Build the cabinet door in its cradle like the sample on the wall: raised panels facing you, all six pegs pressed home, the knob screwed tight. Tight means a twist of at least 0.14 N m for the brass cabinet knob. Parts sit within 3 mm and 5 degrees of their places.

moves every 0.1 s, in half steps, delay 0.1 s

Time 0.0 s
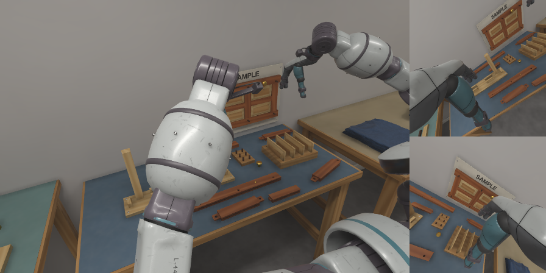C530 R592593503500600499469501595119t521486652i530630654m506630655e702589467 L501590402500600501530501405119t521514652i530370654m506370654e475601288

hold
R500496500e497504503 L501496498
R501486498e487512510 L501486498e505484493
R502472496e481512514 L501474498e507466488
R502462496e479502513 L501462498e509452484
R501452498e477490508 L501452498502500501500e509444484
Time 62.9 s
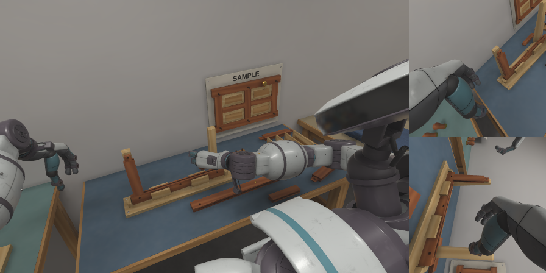C530 R495646456495550587403478507065t521515653i534601655m509601654e625644447 L373618405500600500508500400061t521483653i534401655m509401654e408588275

R635498530477520506500e616494487
R637498531477520506500e621488482
R637498531477520506500e623480477
R637498531477522506500e624474471
R637498531475520505500e626466463
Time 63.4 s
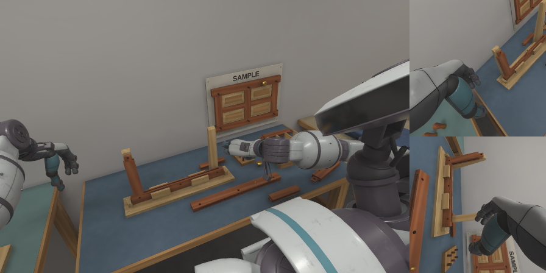C530 R530646463505566575407476528065t521515653i534601655m509601654e656641443 L373618405500600500508500400061t521483653i534401655m509401654e408589275

R637500531476520504500e629460457
R637506531478520504500e630456446
R634514531477520506500e628452437
R634524531475520505500e625448429
R632534531475520505500e617444422
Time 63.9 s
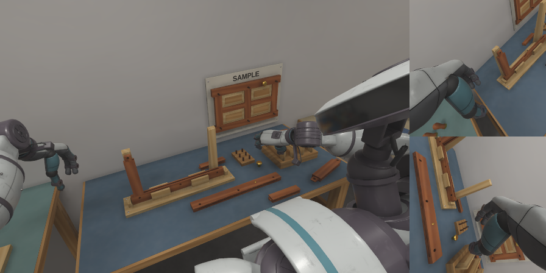C530 R565648470513581557415479548065t521515653i534601655m509601654e690631431 L373618405500600500508500400061t521483653i534401655m509401654e408588275

R629542529477518506500e607442417
R625548527477518506500e598436417
R625554527477518506500e583432419
R624556529478518504500e573430422
R623558528478518504500
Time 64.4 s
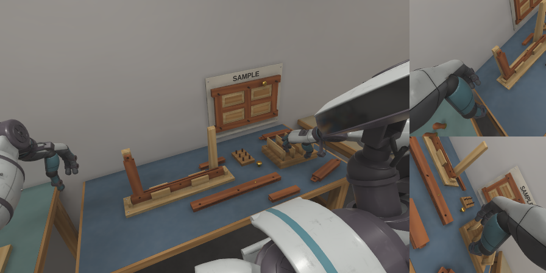C530 R598660476516592536425487565065t521515653i534601655m509601654e717615410 L373618405500600500509500400061t521483653i534401655m509401654e408589275

R623560526475518505500
R619558526477516506500
R608554525479514505500
R586556521485512504500
R562560515490508502500
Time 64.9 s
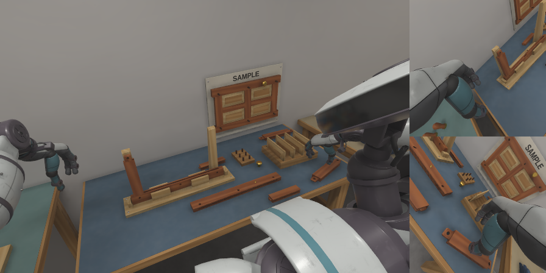C530 R628675482516598515436498577065t521515653i534601655m509601654e729600394 L373618405500600500508500400061t521483653i534401655m509401654e408588275

R538558510495506502500
R521548508
R509530504
R502514501
R500504500
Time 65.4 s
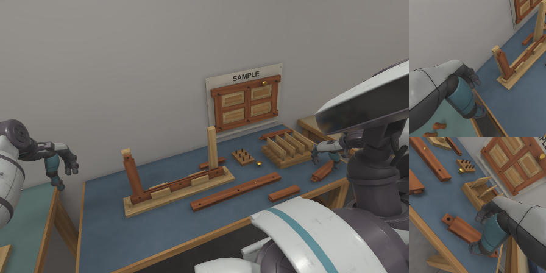C530 R635687484515598511439500579065t521515653i534601655m509601654e730599392 L373618405500600500509500400061t521483653i534401655m509401654e408588275

hold
hold
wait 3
R500520500
R501540503
R504548504
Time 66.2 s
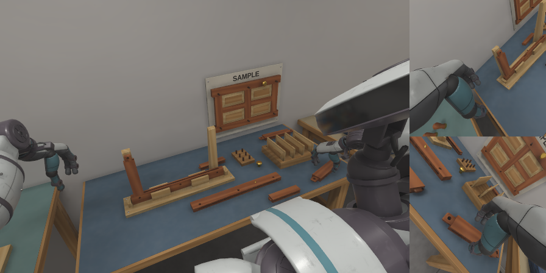C530 R635690484515598511439500579065t521515653i534601655m509601654e730600392 L373618405500600500508500400061t521483653i534401655m509401654e408588275

R506538505
R504522502
hold
hold
R502502501
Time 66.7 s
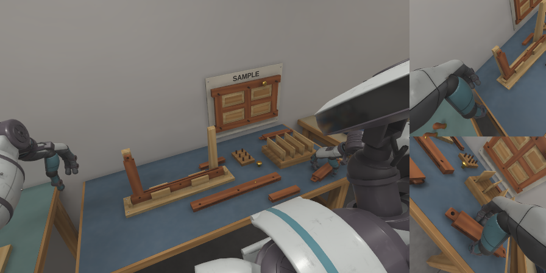C530 R636696485515598511439500579065t521515653i533601655m509601654e729603393 L373618405500600500508500400061t521483653i534401655m509401654e408588275

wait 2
Rt500504500i500497500m500496500
Rt500505500i500495500m500495500
Rt500505500m500495500
Rt500504500i500495500m500495500
Rt500504500i500495500m500495500
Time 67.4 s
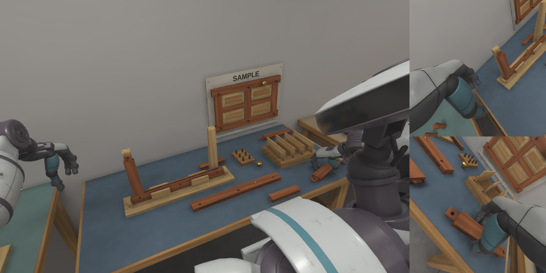C530 R636696485515598512439500579056t521520653i533598655m509596654e729603393 L373618405500600500509500400061t521483653i534401655m509401654e408588275

Ri500495500m500495500
Rt500504500i500495500m500495500
Rt500504500i500495500m500495500
Rt500504500i500494500m500495500
Rt500499500i500494500m500499500
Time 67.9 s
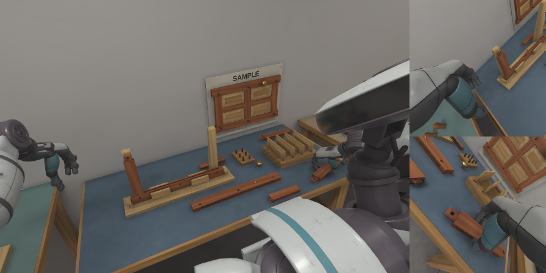C530 R636696485515598512439500579045t522525653i533592655m509589655e729603393 L373618405500600500509500400061t521483653i534401655m509401654e408588275

Ri500494500
Ri500494500m500501500
Ri500493500
Rt500505499i500497499m500497499
Rt501516498i499493498m499493498
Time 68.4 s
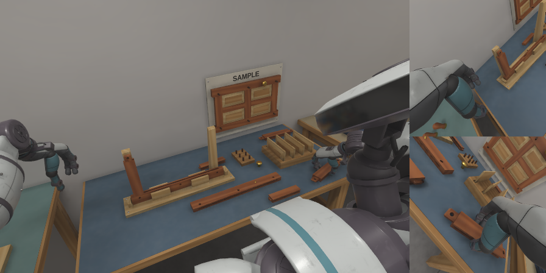C530 R636696485515598512439500579044t521523653i534586655m509589655e729603393 L373618405500600500509500400061t521483653i534401655m509401654e408588275

Rt502525495i499489497m499489497
R500488500t502527493i499486496m499488496
R502464501i499485496m500487496
R491446500501504503500t502526494
R472442497504510511500t502523495i498487497m500488497
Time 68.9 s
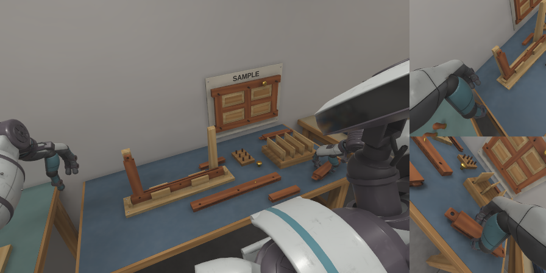C530 R636692486515598511439500579039t521527653i534586655m509586654e730602393 L373618405500600500508500400061t521483653i534401655m509401654e408588275

R445450495506516523500t502526494i498486497m499487496
R418456495508526533500
R398462494510532538500
R387464493512536542500
R383460493513538545500e471558539
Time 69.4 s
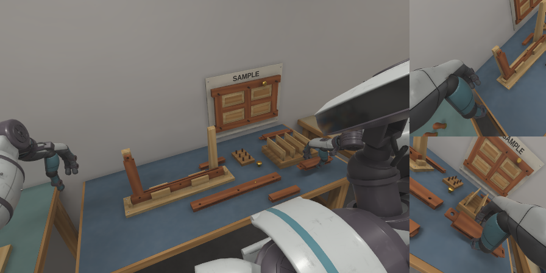C530 R617680484493598517459482590039t521526653i534586655m509586655e729603394 L373618405500600500509500400061t521483653i534401655m509401654e408588275

R380460489514538547500e461570546
R380458489514538547500e450588551
R380462489512538547500e435608554
R380464489512538547500e416626556
R382466490513536545500e399634554
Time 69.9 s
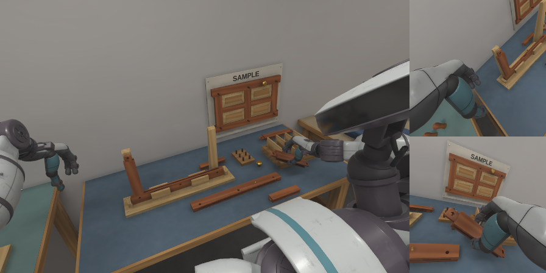C530 R585669482463586535503464593039t521526653i534586655m509586655e717623406 L373618405500600500509500400061t521483653i534401655m509401654e408588275

R385470489512536542500e382628557
R389470489511534541500e369622551
R390470487512534539500e356620542
R392472488512534539500e342616530
R391472490512534539500e330606522
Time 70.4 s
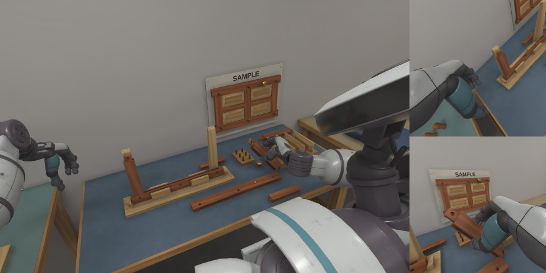C530 R555659481449565556545464582039t521526653i534586655m509586655e687655419 L373618405500600500508500400061t521483653i534401655m509401654e408589275

R389474489510534538500e324594512
R389474489510534538500t503527493e318578505
R386472490512534539500e313562498
R382472490512534539500e308548491
R382472490512534539500e310532486
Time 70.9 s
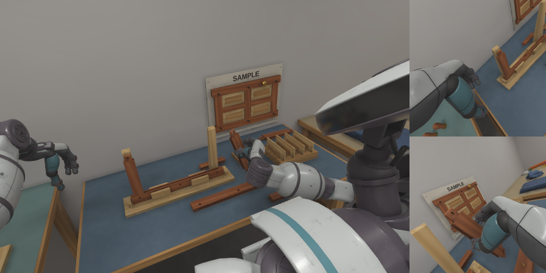C530 R527650479450540577577480560039t521526653i534586655m509586655e643677422 L373618405500600500509500400061t521483653i534401655m509401654e408588275

R390474492511532537500e326514482
R408484501508526529500e356510475
R430494514505518521500e393514464
R453508526503510513500e428520457
R473514531501504507500e459518466
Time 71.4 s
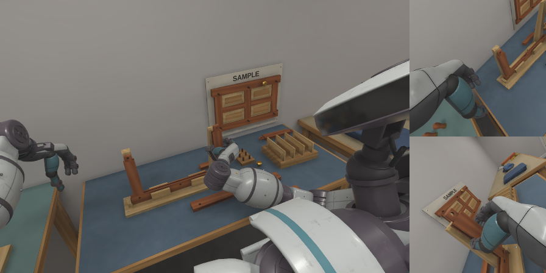C530 R504645481461522590592499540039t521526653i534586655m509586655e602683416 L373618405500600500509500400061t521483653i534401655m509401654e408588275

R487514525e484510483
R496510513
hold
hold
hold
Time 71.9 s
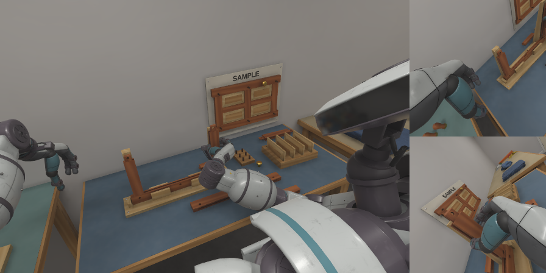C530 R501647485462521590592501539039t521526653i534586655m509586655e596685411 L373618405500600500508500400061t521483653i534401655m509401654e408588275

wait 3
R496506507500502500500t504526493
R494512513499504502500
R495516511
R498514504
R500516500
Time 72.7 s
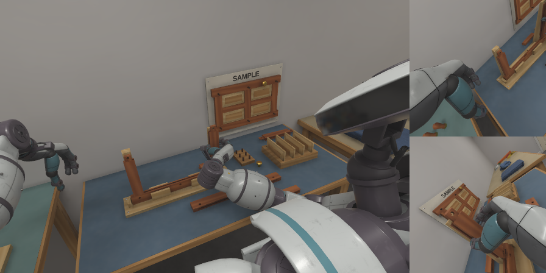C530 R500649487463521591593502537039t522526653i534586655m509586654e595685411 L373618405500600500509500400061t521483653i534401655m509401654e408588275

R500516500
R500520500
R500520500
R500530500e509506496
R497538501t500526494i498485496
